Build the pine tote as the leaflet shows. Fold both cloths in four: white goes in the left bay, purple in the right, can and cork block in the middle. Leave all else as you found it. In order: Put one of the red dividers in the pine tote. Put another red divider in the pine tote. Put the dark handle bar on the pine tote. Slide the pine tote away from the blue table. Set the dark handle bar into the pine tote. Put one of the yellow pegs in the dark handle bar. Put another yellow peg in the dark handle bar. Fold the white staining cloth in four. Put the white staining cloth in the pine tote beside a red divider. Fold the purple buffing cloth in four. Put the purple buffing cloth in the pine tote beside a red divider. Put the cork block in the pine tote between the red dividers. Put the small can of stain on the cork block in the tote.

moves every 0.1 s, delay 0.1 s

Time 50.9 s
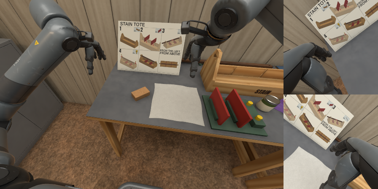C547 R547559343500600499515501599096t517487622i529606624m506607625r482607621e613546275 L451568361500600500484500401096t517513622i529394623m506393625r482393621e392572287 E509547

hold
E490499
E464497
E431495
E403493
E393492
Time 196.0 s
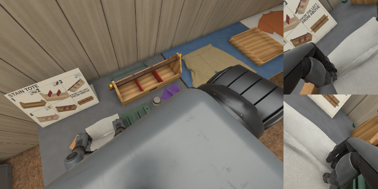C565 R460706286501600502457498590019t516527623i525566625m506559625r487540567e551619262 L417700264497600500538501408000t517462623i524449625m506453623r486457557e408595174 E464564

R504505496t501504500i499493499m500495500
R504504496t501505500i499492499m500495500
R503504496t501505500i499493499m500494500
R503503497i499494499m500494499
R503503497t501506500i499493499m500494499
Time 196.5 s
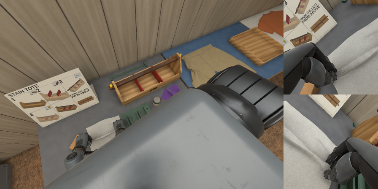C565 R461706284502600502457499590008t516532624i525559625m506553626r487540567e552619262 L417700264497600500538501408000t517462623i524449625m506453623r486457557e408595174 E464564

R503501498t501503499i500497499m500497498
R503500498t502518494i499490496m500491495r500500498
R502497499t504532487i499483493m500484491r500500497
R500492500t506540480i498479491m500481489r500500497
R500484501m500484490r500500497
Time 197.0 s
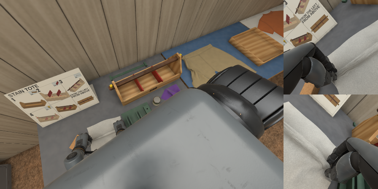C565 R462705283502600502457499590000t515537623i524555624m506547623r487540565e553619261 L417700264497600500538501408000t517462623i524449625m506453623r486457557e408595174 E464564

R500479500r500500497
R500485500i498481491m500484489r500500497
Ri498480491r500500497e502500503
Rt507537480m500483489r500500497
hold
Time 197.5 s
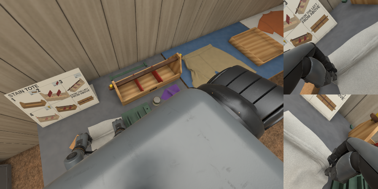C565 R462698283502600502457499590000t515537623i524554624m506546624r487540560e556618261 L417700264497600500538501408000t517462623i524449625m506453623r486457557e408595174 E464564

R500500500t507538480r500501498
hold
R500491501497500499500r500501499 L500490501497498498500
R499475504490500496500i498480491r500501499e504499499 L500473501491497495500
R498464507485499493500r500501499e503501510 L500462501486496492500
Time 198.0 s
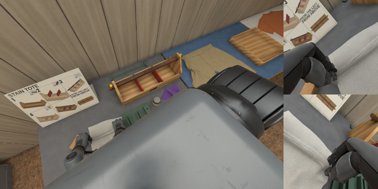C565 R462696284503600498457503590000t516537623i524554625m506546624r487541557e557618260 L417696264499600497540497408000t517462623i524449625m506453623r486457557e404591175 E464564

R498460508484498493500r500501499e500502523 L501459500484496491500
R497462508484498493500t507539480e495503524 L502460500484496491500
R497465508484498492500e489503519 L501463501484496492500
R496481509487498494500e487502523 L499480504487497494500
R493508512i498480490e489500523 L495507510
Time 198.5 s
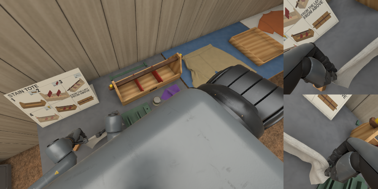C565 R461676286516594471456533583000t516536624i524553625m506545624r486542556e554619271 L417676264515595471544467416000t517461623i524449625m506453623r486457557e391578183 E464564

R490525518502500501500 L492525517501499500500
R488527523507500504500 L489527522507500503500
R487524525509500505500 L487524524509500505500
R487523526510500505500 L486522525510500506500e510520511
R487522526510500506500 L486522526510500505500
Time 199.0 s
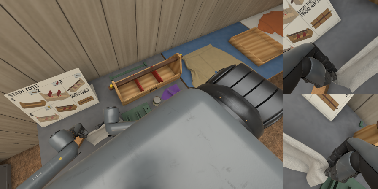C565 R455688298513597477454526585000t516536624i524553625m506545624r486542556e549619279 L412688274513596477545474415000t517461623i524449625m506453623r486457557e395589190 E464564

R486521526509500506500 L485522527510500505500
R485521527509500505500 L485521527509500505500
R485521528509500505500 L485521527509500505500
R486519526508500505500 L485519527508500504500
R487516525506500504500 L487517524507499503500
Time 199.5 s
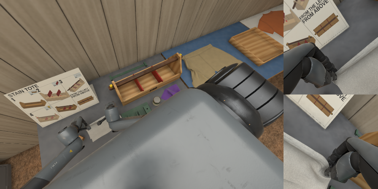C565 R447699313504600493453508588000t516536624i524553625m506546624r486542556e540619283 L404699289504600493547492412000t517461623i524449625m506453623r486457557e403600198 E464564

R488514523505500503500 L488514523505499503500
R489512521504500502500 L489513520504500503500e511510519
R493508515503500502500 L491508516
R497504507
R500501502m500488491 L499500501
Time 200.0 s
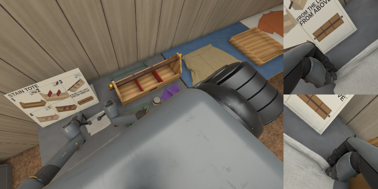C565 R441705323500600500453500588000t515539623i524553625m506542622r486542556e533617287 L399706300500600499547499412000t517462623i524449625m506453623r486457557e408605206 E464564

hold
L499500500501500500500
hold
hold
hold
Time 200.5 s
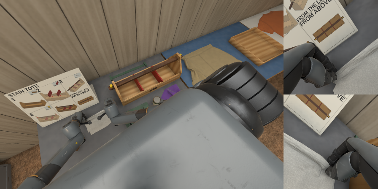C565 R441705323500600500453500588000t515539623i524553624m506543622r486542556e532617287 L398706300500600500547500412000t517462623i524449625m506453623r486457557e408605206 E464564

R503490496 L503487494
R505478492e518502501 L506474489
R505473489 L507470486
R507474487 L509472484
R508476484 L511474481
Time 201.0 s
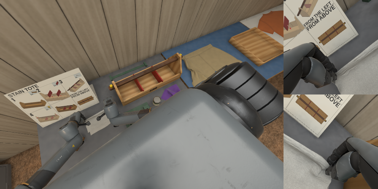C565 R443697320500600500453500588000t515539623i524553624m506543622r486542556e540618286 L400696296500600501547500412000t517462623i524449625m506453623r486457557e403599196 E464564

R510479481 L512477479
R511482479 L512481477
R512484478 L513485476e495487479
R512488477 L514490475
R513491477 L514494475
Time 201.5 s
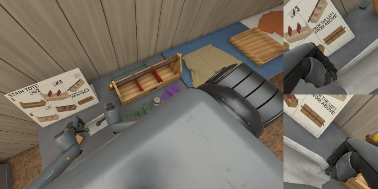C565 R449686309499600500453499588000t515539623i524553624m506543622r486542556e550619280 L407685284500600501547501412000t517462623i524449625m506453623r486457557e400592184 E464564

R513493477 L514497475
R512495478e513499492 L513499477
R507497486 L508500485
hold
R500501500
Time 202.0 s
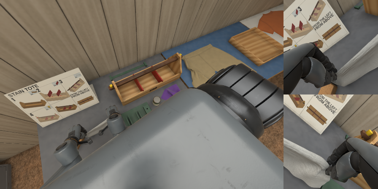C565 R454683300500600501453499588000t515539623i524553624m506543622r486542556e555619277 L412684273500600501547501412000t517462623i524449625m506453623r486457557e402590176 E464564

L500501501
hold
hold
hold
L501500499
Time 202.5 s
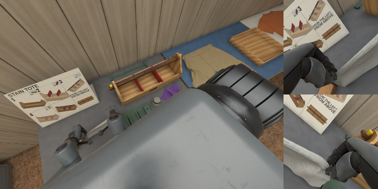C565 R454683299500600500453500588000t515539623i524553624m506543622r486542556e555619276 L413684273500600500547500412000t517462623i524449625m506453623r486457557e402590176 E464564

hold
hold
hold
hold
hold
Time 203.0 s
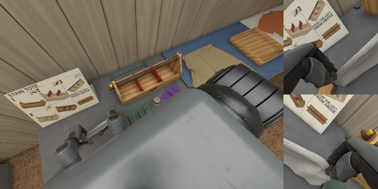C565 R454683299500600500453500588000t515539623i524553624m506543622r486542556e555619276 L413684273500600500547500412000t517462623i524449625m506453623r486457557e402590176 E464564

hold
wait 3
R496501507 L499500502
R492502514 L497502504
R491505517 L496506507
R492509516 L495510510
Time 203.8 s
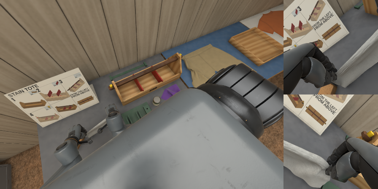C565 R451685304500600500453500588000t515539623i524553624m506543622r486542556e552619278 L412685274500600500547500412000t517461623i524449625m506453623r486457557e402591177 E464564

R493514513 L494513512
R495516511 L492516513
R495518511 L492519515
R494518512 L491519517e503512521
R494519512 L490519518
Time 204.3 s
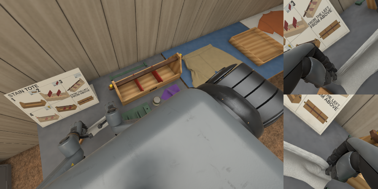C565 R448693311500600500453500588000t515539623i524553624m506543622r486542556e546619281 L408694282500600500547500412000t517462623i524449625m506453623r486457557e404598186 E464564

R494519513 L489519519
R494518512 L490518517
R494516511 L491516516
R495515511 L492514515
R495512510 L493512513
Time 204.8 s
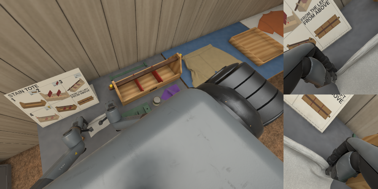C565 R444703317500600500453500588000t515539623i524553624m506543622r486542556e538618284 L403704291501600500547500412000t517462623i524449625m506453623r486457557e407603196 E464564

R497507506 L495507508
hold
hold
hold
hold
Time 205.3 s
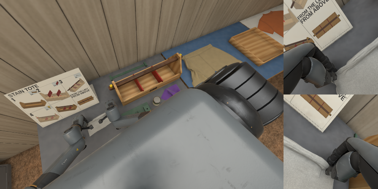C565 R444705318500600500453500588000t515539623i524553624m506543622r486542556e536618285 L402705293500600500547500412000t517461623i524449625m506454623r486457557e408605199 E464564

hold
L499500501
L498500501
L499500501
hold
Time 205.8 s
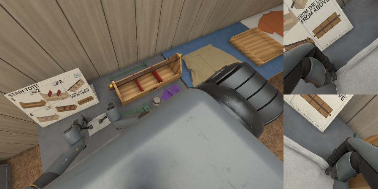C565 R444705318500600500453500588000t515539623i524553624m506543622r486542556e536618285 L402705294500600500547500412000t517461623i524449625m506454623r486457557e408605199 E464564

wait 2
R498500504
R496500507
R495500508 L499500501
R496500508
R498500506
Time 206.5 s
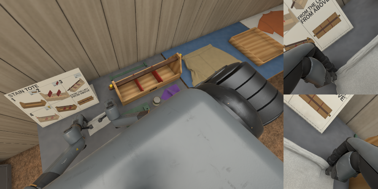C565 R442705321500600500453500588000t515539623i524553624m506543622r486542556e534618286 L401705294500600500547500412000t517461623i524449625m506454623r486457557e408605199 E464564

hold
L500500500
hold
Rt507535482i498481491m500488492 Lt505464480i498522489m500515490
R500500500t505523490i499492496m500500497r500499502 L500499500t503476489i499510495m500504495r500501502
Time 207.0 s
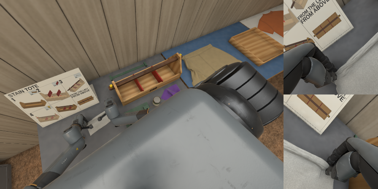C565 R442705322500600500453500588000t515539623i524553624m506543622r486542556e534618286 L401705294500600500547500412000t517461623i524449625m506454623r486457557e408605200 E464564

R500499500t502496499i501513501m500522503r500499505 L500498500t500503499i501490501m500484501r500502506
R500498500t502474501i503528500m500534504r500500507 L500498500t500522501i502476500m500474502r500502507
R500498500t501466502i502525500m500536503r500500507 L500498500t499527501i502476499m500471502r500502507
R500497500t500475501i502521498m500528499r500499505 L500497500t499521501r500500505
R500496499t500491499i501512498m500518497r500499503e503500504 L500495500t500508500m500492500
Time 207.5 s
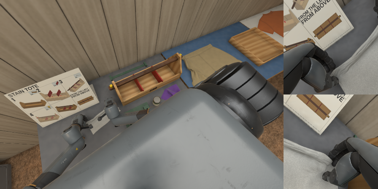C565 R442704322500600500453500588048t517515624i527580625m506578625r487542564e534618286 L401705294500600500547500412039t517481624i526425625m506425625r487460565e408604199 E464564

R499488498500498500500i500502500m500506499 L499486499t500501500i500498500m500499500
R498480497500495500500i500497501m500496501 L495475496e482483491
R497481492499490500500i500495501m500493501 L486466489
R496487487499485499500m500495501 L476463480
R495491485500482500500 L471463475499499500500
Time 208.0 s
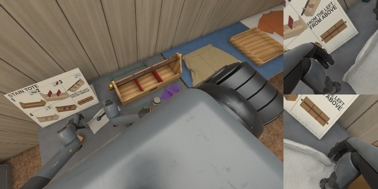C565 R441697319500600500443500582056t517511623i527583625m506584624r487541566e540617288 L397692291500600501547501412047t517485624i526421625m506422625r487460567e398594191 E464564

R494492486500481500500 L470464472499497500500
R494493486499481500500 L472467469500494500500
R494494487499482500500e505495516 L474469467500492500500e490463472
R495496488499482500500 L476470464500491499500
R494497490499481500500 L478473465500490499500
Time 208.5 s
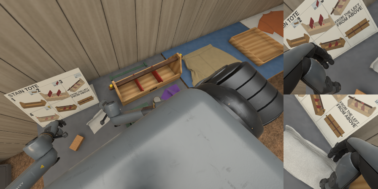C565 R438693312500600500419500558056t517510623i527583625m506583625r487541566e544615296 L381674274500600500556501417046t517485624i526421625m506422625r487460567e392574177 E464564

R494499491500481500500 L486484478500493500500
R494499493500482500500 L495495492
R494501494499482500500
R494502495499481500500
R494503496499482500500e488487524
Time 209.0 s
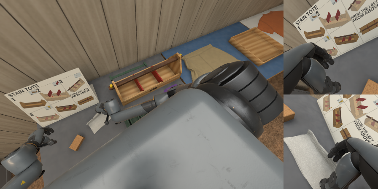C565 R435693307500600500403500526056t517510623i527582625m506583625r487541566e542611305 L376668266500600501562500422046t517485624i526421625m506422625r487460567e392568172 E464564

R493503496499482500500
R493504496499481500500
R493504496499481500500
R493504497500482499500
R493504497500482499500
